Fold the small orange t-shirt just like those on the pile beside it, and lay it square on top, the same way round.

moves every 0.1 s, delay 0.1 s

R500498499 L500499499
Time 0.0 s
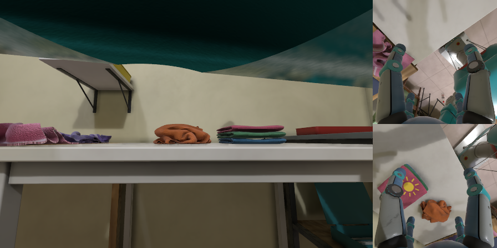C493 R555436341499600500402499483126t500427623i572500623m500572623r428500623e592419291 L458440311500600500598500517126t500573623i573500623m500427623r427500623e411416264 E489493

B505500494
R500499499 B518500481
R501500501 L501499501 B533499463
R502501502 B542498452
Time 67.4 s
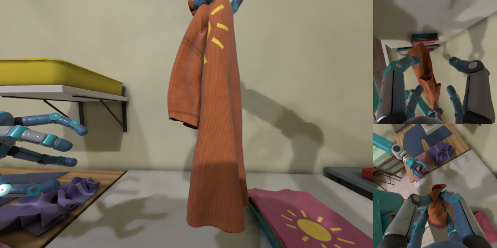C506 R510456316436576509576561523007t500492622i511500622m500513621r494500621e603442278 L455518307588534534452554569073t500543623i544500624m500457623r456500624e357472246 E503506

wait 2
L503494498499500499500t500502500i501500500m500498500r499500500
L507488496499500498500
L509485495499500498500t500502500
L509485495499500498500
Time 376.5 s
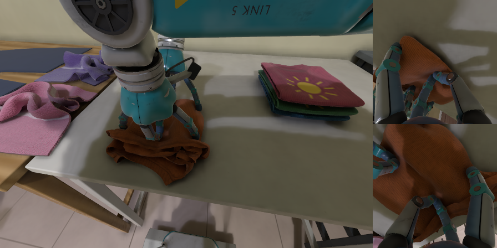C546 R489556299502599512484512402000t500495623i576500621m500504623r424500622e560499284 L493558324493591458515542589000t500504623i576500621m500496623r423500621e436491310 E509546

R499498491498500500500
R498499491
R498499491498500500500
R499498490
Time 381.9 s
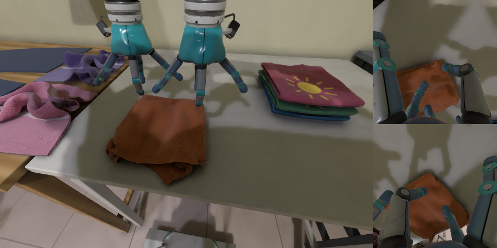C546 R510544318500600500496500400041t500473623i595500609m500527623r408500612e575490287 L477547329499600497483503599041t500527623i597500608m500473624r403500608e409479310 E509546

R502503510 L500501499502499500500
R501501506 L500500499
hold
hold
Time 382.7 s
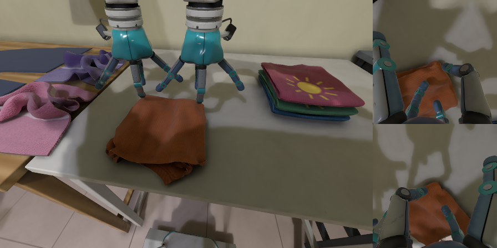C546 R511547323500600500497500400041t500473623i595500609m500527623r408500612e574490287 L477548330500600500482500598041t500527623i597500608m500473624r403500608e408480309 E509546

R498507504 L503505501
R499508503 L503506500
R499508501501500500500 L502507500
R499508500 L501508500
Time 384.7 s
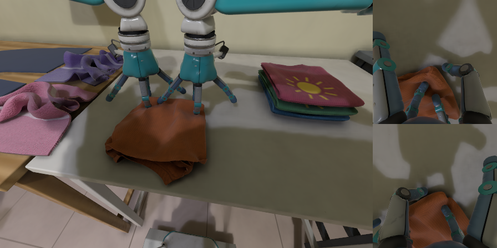C546 R510557325500600497498497400040t500473623i595500609m500527623r408500612e569495286 L479558330501600497482503598041t500527623i597500608m500473622r403500608e412485309 E509546

R500502500494500500500 L499503500495500499500
R500502500495500500500 L499503499496500499500
L500502499498500500500
Rm500502501 L500502499
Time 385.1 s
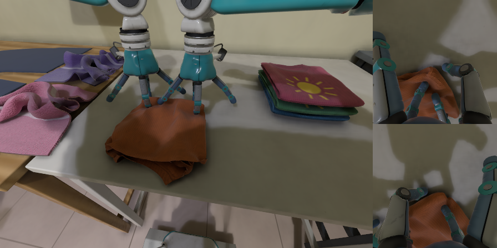C546 R510558325500599488498488401040t500473623i595500609m500526623r408500612e565495286 L479558330503599490482511598040t500527623i597500608m500473623r403500608e412486309 E509546

Lm500497502
hold
Rt500504500i501500500m500497501r496500496 Lt500495500m500502501
Rt500505500m500496500 Lm500504501
Rt500505500m500495500 Lt500495500m500505500
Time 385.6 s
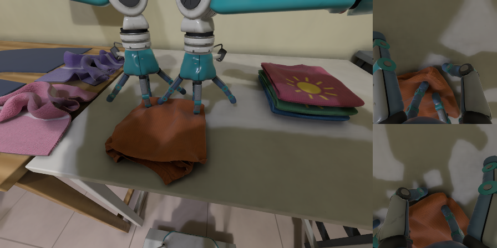C546 R510558325500599488498488401039t500474623i596500608m500526623r408500612e565494286 L479558330502599489482511598039t500526623i597500608m500474623r403500608e413487309 E509546

Rt500505500m500495500 L499501500t500495500m500505500
Rt500505500m500495500 Lt500495500m500499500
Rt500505500m500495500 Lt500495500m500499500
Rt500505500m500495500 Lt500495500
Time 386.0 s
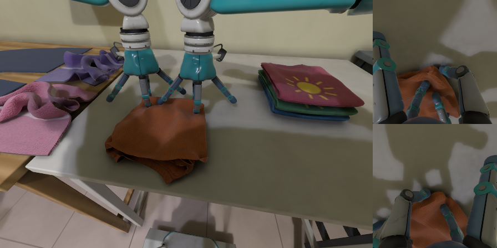C546 R510558325500599488498488401029t500480623i597500608m500523623r408500612e565494286 L479558330502599489482512598029t500519623i597500608m500477623r403500608e413487309 E509546

Rt500505500m500495500 Lt500495500
Rt500505500m500499500 Lt500495500m500499501
Rt500505500 Lt500495500
Rt500505500m500501500 L500502500t500494500
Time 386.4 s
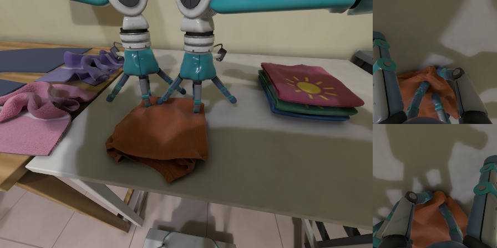C546 R510558325500599488498488401021t500486623i596500608m500521623r408500612e565494286 L479558330502599489482511598024t500513623i597500608m500476622r403500608e413487309 E509546

Rt500506500 Lt500494500
Rt500506499 L499501499t500494500
R500502499t500507499 Lt500494499
Rt500507499 Lt500493499
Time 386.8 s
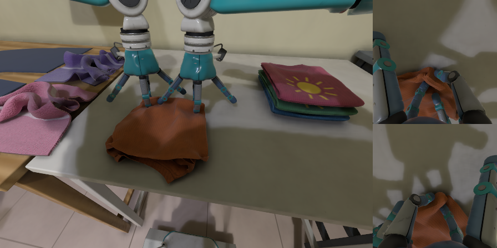C546 R510558325500599488498488401018t500491624i596500608m500522623r408500612e565494286 L479558330502599489482511598018t500507624i597500608m500475623r403500608e413487309 E509546

R500501499 Lt500494499
Rt500506499 Lt500498499m500501500
Rt500503498m500497499 Lt500495497i499500501m500507498r501500501
Rt500506496i498500501m500491497r497500498 Lt500492495i495500504m500513496r505500504
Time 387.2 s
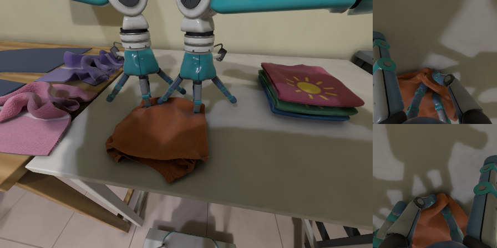C546 R510558325500599488498488401013t500496624i596500608m500523623r408500612e565494286 L479558330502599489482511598013t500502624i597500608m500475623r403500608e413487309 E509546

Rt500509494i495500504m500486495r501500500 Lt500492495i493500505r507500505
Ri495500504r504500503
Ri495500504m500489496r505500504 L499502500i495500504r505500504
R500502500i495500504r505500504 Li494500504r506500504
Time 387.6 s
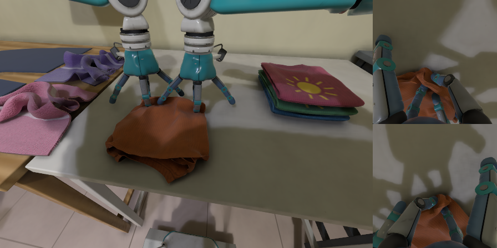C546 R510558325500599488498488401006t500499622i593500611m500519622r409500613e565494286 L479558330502599489482511598007t500499622i590500613m500479622r410500613e413487309 E509546

Ri495500504r506500504
R500501500i494500504 Li494500504r506500504
Ri494500504r504500503 Li494500503r506500503
Ri494500504r505500503 Li494500503r506500503
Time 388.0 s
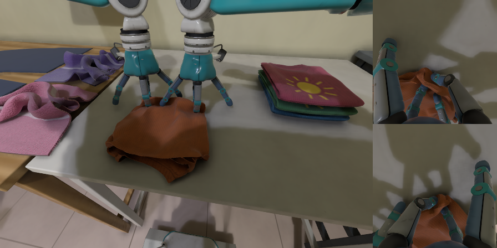C546 R510558325500599488498488401006t500499622i587500616m500519622r415500617e565495286 L479558330502599489482511598007t500499622i584500617m500479622r416500617e413487309 E509546

Ri494500503r504500502 Li494500503r506500503
R500502500i496500502r501500501 Li495500503r505500503
Rr502500501
Ri497500501
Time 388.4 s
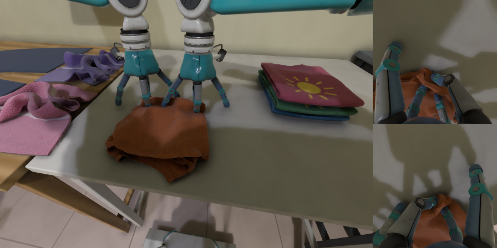C546 R510558325500599488498488401006t500499622i580500620m500519622r418500619e565495286 L479558330502599489482511598007t500499622i578500621m500479622r422500621e413487309 E509546

R500501500r501500500
Ri497500501r501500500
Ri498500501r502500501
Rr504500502
hold
R500502500
hold
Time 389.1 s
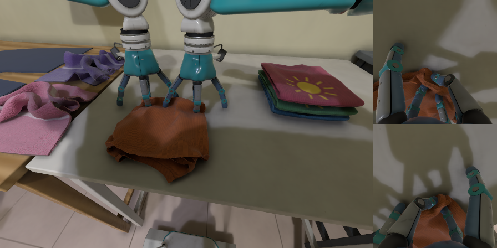C546 R510558325500599488498488401006t500499622i575500622m500519622r422500621e565495286 L479558330502599489482511598007t500499622i575500622m500479622r425500622e413487309 E509546

Rr502500501
hold
R500501500
Rr502500501
L499502500
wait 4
Rt500512492i502500499m500482491r500500499 Lt500489492i502500498m500517492r498500498
Rt500519486i503500499m500472483 Lt500482486i503500498m500528484r497500498
Rt500520484i501500499m500469480r501500500 Lt500481484i502500499m500530482r498500499
Rt500520484 Lt500481484i500500501r500500501
Ri498500501r502500501
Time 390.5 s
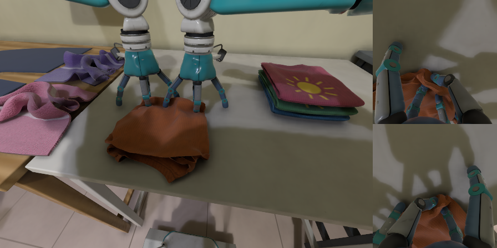C546 R510558325500599488498488401004t500501621i577500621m500518621r422500620e565495286 L479559330502599489482511598005t500498621i578500621m500481620r422500621e413487309 E509546

Li498500501r502500501
Rr502500501 Li500500499r500500499
Li501500499r499500499
Li499500500r501500500
Rr502500501
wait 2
R500499499 L499498498
R500496498 L499495498
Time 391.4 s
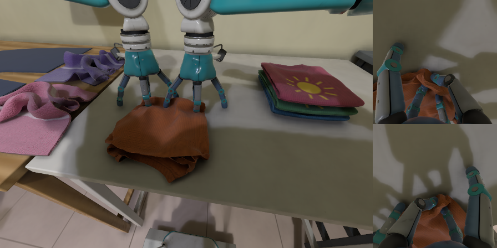C546 R510558325500599488498488401004t500501621i576500622m500518621r423500621e565495286 L479559330502599489482511598004t500498621i575500622m500481620r425500622e413487309 E509546

R500493497 L499493498
R500491497 L499491497
R500490497 L500489497
R500489497 L500489497
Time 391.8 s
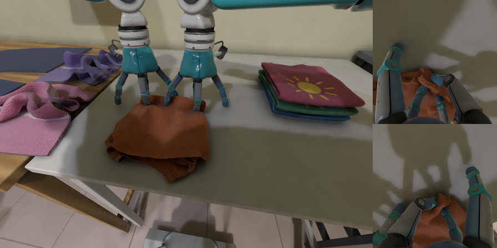C546 R510556324500599488498488401004t500501621i576500622m500518621r424500621e567494286 L478556329502599489482511598004t500498621i575500622m500481620r425500622e412485309 E509546

R499488497 L500488497
R499487496501500500500 L499487497
R499486496 L499486496
R500486497 L500486496
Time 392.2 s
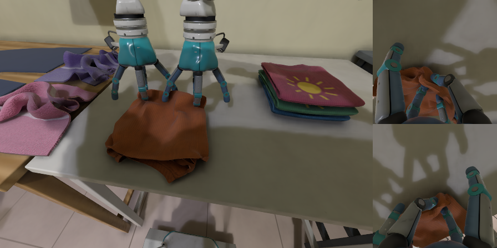C546 R509551323500599489498489401004t500501621i576500622m500518621r424500622e568492287 L478552328502599489482511598004t500498621i575500622m500481620r425500622e411483309 E509546

R500485497 L500485496
R499484496501500500500 L500483496
R499483494502500500500 L499482495501500500500
R500481494502501501500 L499482494502501500500
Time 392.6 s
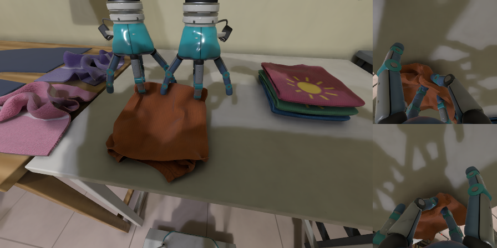C546 R509545322500599490498490401004t500501621i576500622m500518621r424500622e570489287 L478545327502599489482511598004t500498621i575500622m500481620r425500622e409480309 E509546

R499480494502501501500 L499480494503501500500
R499479494503501501500 L499478494503501500500
R499478493503500501500 L499478493502501500500
R500477493503500501500 L499477493502501500500
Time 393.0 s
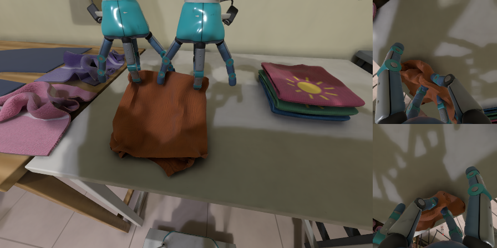C546 R509537319499600494497494400004t500501621i576500622m500518621r424500622e573486288 L478537325502600493483507598004t500498621i575500622m500481620r425500622e407475309 E509546

R500476494503501501500 L499476494503501500500
R499476495503501501500 L500476495503501499500
R499478496503500501500 L500477496503501499500
R500478498503500501500 L500478497
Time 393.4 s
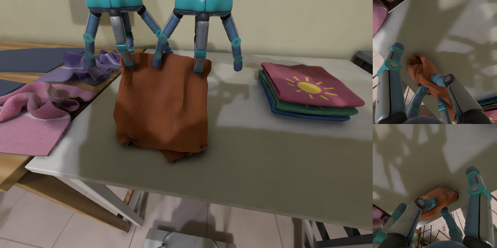C546 R509527317497600498496498400004t500500621i576500622m500518621r424500622e576481289 L477527323503600497484503599004t500498621i575500622m500481620r425500622e405470309 E509546

R500477499503501500500 L500477499503501499500
R500478500503502500500 L500478501504501499500
R500478502503502500500 L500478502503501499500
R501479504504501501500 L501478503503501499500
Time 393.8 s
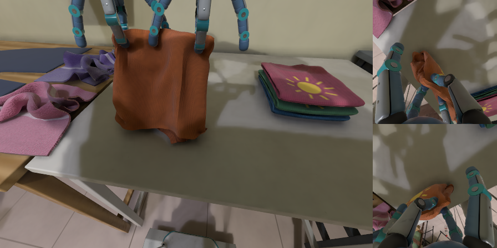C546 R509518317497600503495503400004t500500621i576500622m500518621r424500622e577476290 L477518323504600502486499599004t500499621i575500622m500481620r425500622e404465309 E509546

R501479504504501501500 L501479504503501499500
R501480504503501500500 L501480504503501498500
R500480504503501500500 L500481504503501498500
R500481505504501500500 L500482504504501499500
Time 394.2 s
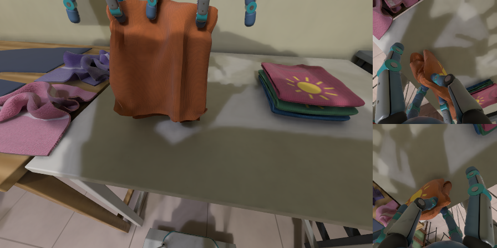C546 R509509319496600509493508401004t500500621i576500622m500517621r424500622e578471290 L478510325506600506487495599004t500499621i575500622m500481620r425500622e403460308 E509546

R501482505504501500500 L501482505504501499500
R502483505504501500500 L501483505504501499500
R501484505504501500500 L501484505504500499500
R500485506504500501500e501484500 L501484506503500499500
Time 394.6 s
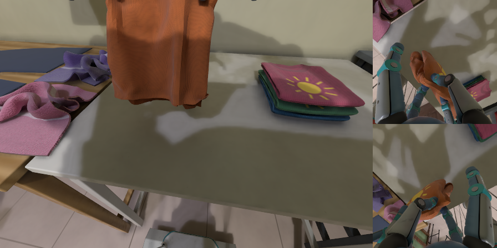C546 R510502322496599514491514401004t500500621i576500622m500517621r424500622e578466290 L478502327508599512489489599004t500499621i575500622m500481620r425500622e403457308 E509546

R501486506503500501500e504484499 L501485506503501499500
R502486506503501500500 L501486506504501499500
R501488505503501500500 L501488506503500499500
R500488505503500500500 L501489505503500499500
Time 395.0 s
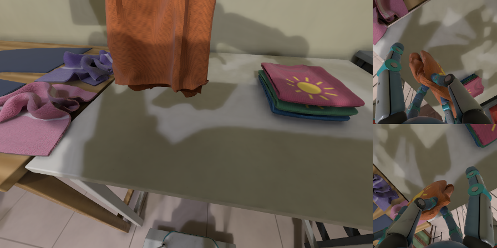C546 R510496325496598519491519402004t500500622i576500622m500517621r425500622e578461290 L479496330510598517489484598004t500499621i575500622m500482620r425500622e403454307 E509546

R501489506503500500500 L501489505
R501490505 L500490505502501499500
R500494502502500500500 L500494502
R499497500501500500500 L500497500501500500500
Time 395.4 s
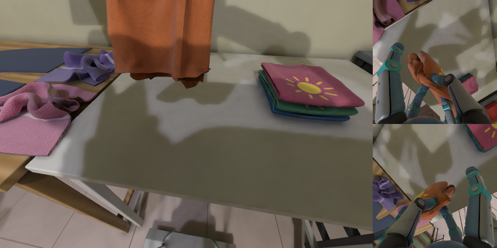C546 R510492328496597523490522403004t500500622i576500622m500517621r425500622e578458290 L479492333511597520489481598004t500499621i575500622m500482620r425500622e403452307 E509546

hold
hold
R500499498
hold
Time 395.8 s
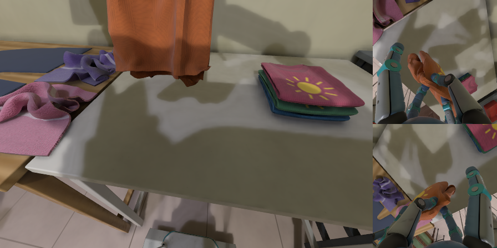C546 R510491328496597524490523403004t500500622i576500622m500517621r425500622e578458290 L479492334511597521489480597004t500499621i575500622m500482620r425500622e403452307 E509546

hold
hold
hold
hold
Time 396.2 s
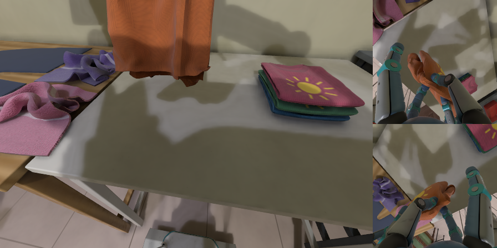C546 R510492328496597524490523403004t500500622i576500622m500517621r425500622e578458290 L479492333511597521489480597004t500499621i575500622m500482620r425500622e403452307 E509546

hold
hold
hold
hold
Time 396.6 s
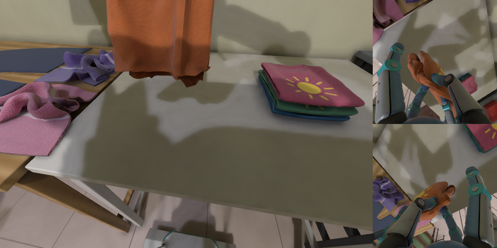C546 R510492328496597524490523403004t500500622i576500622m500517621r425500622e578458290 L479492333511597521489480597004t500499621i575500622m500482620r425500622e403452307 E509546

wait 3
B501500496
B503500484
B506500466
L502499499 B509499450
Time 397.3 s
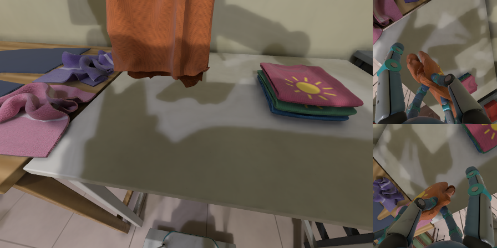C546 R510492328496597524490523403004t500500622i576500622m500517621r425500622e578458290 L479492333511597521489480597004t500499621i575500622m500482620r425500622e403452307 E509546

R502499501 B511497441
R502500501 B512495437
B513493440
B513490452
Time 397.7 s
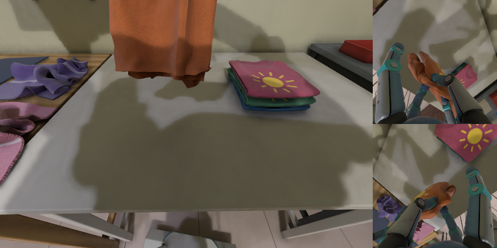C546 R511492328496597524490523403003t500500622i576500622m500517621r425500622e579458290 L479492333511597521489480597004t500499621i575500622m500482620r425500622e404452307 E509546

B511488466
B507486482
B504485493
R498496496 L498496496
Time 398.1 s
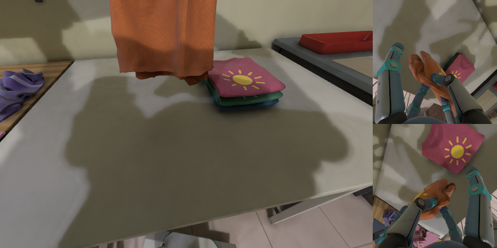C546 R511492328496597523490523403003t500500622i576500622m500517621r425500622e578458289 L479492333511597520489481598004t500499621i575500622m500482620r425500622e403452307 E509546

hold
hold
hold
R499499499
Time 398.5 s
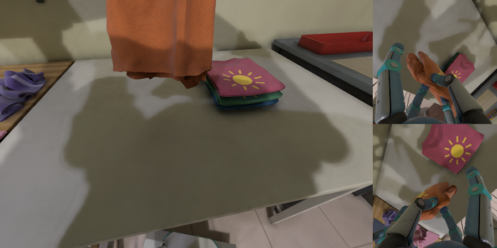C546 R511491328496597524490523403003t500500622i576500622m500517621r425500622e578458290 L479492333511597521489480597004t500499621i575500622m500482620r425500622e403452307 E509546

hold
hold
hold
hold
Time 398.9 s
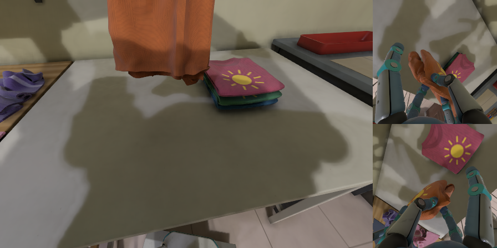C546 R510492328496597524490523403003t500500622i576500622m500517621r425500622e578458290 L479492333511597521489481597004t500499621i575500622m500482620r425500622e403452307 E509546

B500500500
hold
hold
hold
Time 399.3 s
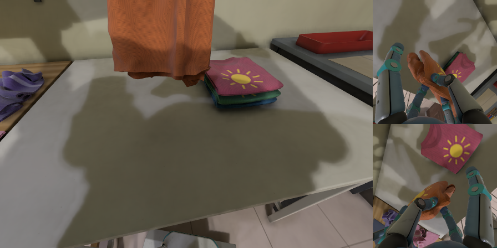C546 R510492328496597524490523403003t500500622i576500622m500517621r425500622e578458290 L479492333511597521489480597004t500499621i575500622m500482620r425500622e403452307 E509546

R499500501 L499500501
hold
hold
hold
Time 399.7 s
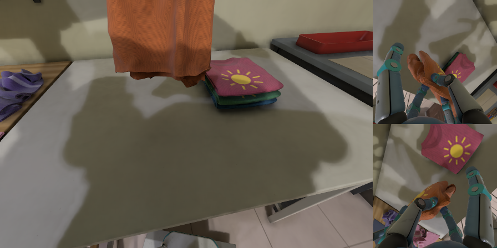C546 R510492328496597524490523403003t500500622i576500622m500517621r425500622e578458290 L479492333511597521489481597004t500499621i575500622m500482620r425500622e403452307 E509546

hold
hold
hold
hold
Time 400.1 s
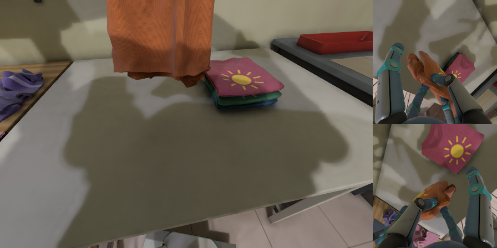C546 R510492328496597524490523403003t500500622i576500622m500517621r425500622e578458290 L479492333511597521489481597004t500499621i575500622m500482620r425500622e403452307 E509546

R501498500 L501498500
hold
hold
hold
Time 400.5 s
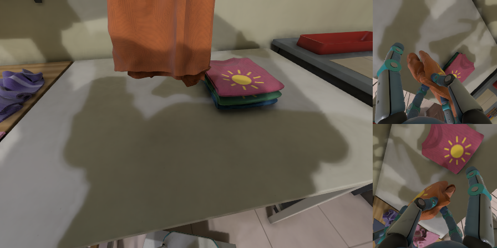C546 R510492328496597524490523403003t500500622i576500622m500517621r425500622e578458290 L479492334511597521489481597004t500499621i575500622m500482620r425500622e403452307 E509546

hold
R500499499
hold
hold
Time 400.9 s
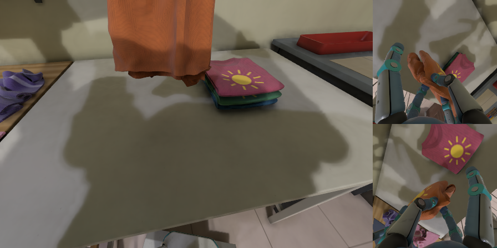C546 R510492328496597524490523403003t500500622i576500622m500517621r425500622e578458290 L479492334511597521489480597004t500499621i575500622m500482620r425500622e403452307 E509546

hold
hold
hold
R503497502501499500500 L503498501501499500500
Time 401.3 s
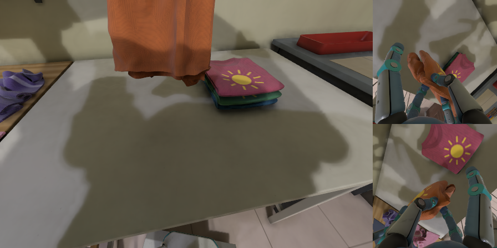C546 R510492328496597524490523403003t500500622i576500622m500517621r425500622e578458290 L479492334511597521489480597004t500499621i575500622m500482620r425500622e403452307 E509546

R506496506502499500500 L506496504502499500500
R508496508503499500500 L508495507503499500500
R509496509503498500500 L508495507503498499500
R509495510503497500500 L509495507503498499500
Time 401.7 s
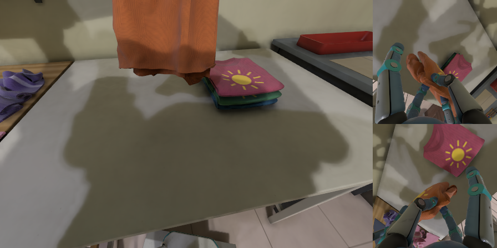C546 R512491330495596526492526404003t500500622i576500622m500517621r425500622e580457290 L481491336511597523488478597004t500499621i575500622m500482620r425500622e406452308 E509546

R509494510503498500500 L510495508504498500500
R511495511503498499500 L510495509504498500500
R511495512504498499500 L511495510504498499500
R511495513504497500500 L511495510504498499500
